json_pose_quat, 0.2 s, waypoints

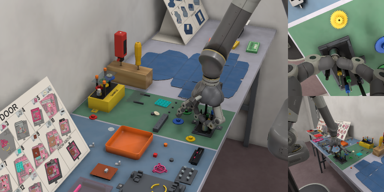R 426 -35 42, 5 -2 -100, 94 -34 5, 3, tips 0 -16 158, 30 103 172, 0 11 159, -30 103 172. Base. Camera -36 1360 1002, 39 -77 -50, -89 -46 1
{"arm": {"position": [0.426, -0.035, 0.042], "rotation": [0.020, 0.818, 0.574, 0.014], "gripper": 0.003, "thumb": [0.000, -0.016, 0.158], "index": [0.030, 0.103, 0.172], "middle": [0.000, 0.011, 0.159], "ring": [-0.030, 0.103, 0.172]}, "base": [0.000, 0.000, 0.000]}

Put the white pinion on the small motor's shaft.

{"arm": {"position": [0.425, -0.035, 0.038], "gripper": 0.000, "thumb": [0.000, -0.011, 0.156], "index": [0.030, 0.102, 0.172], "middle": [0.000, 0.006, 0.157], "ring": [-0.030, 0.103, 0.173]}, "base": [-0.001, 0.000, 0.000]}
